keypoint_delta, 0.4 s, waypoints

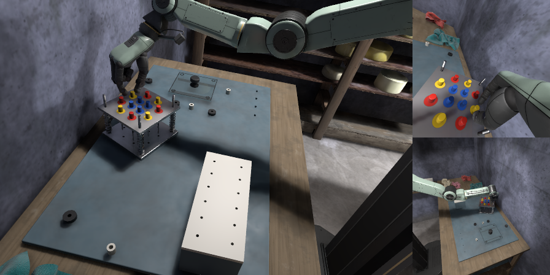R -176 466 726, -2 100 -4, -82 -4 -57, 9, tips 20 36 149, 21 76 150, 8 52 90, -13 48 80. Base. Camera 1493, 8 66 75, 99 -12 0

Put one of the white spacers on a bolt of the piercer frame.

R507464483509498486518499490t500500500i500500500m500500500r500500500 B500500500
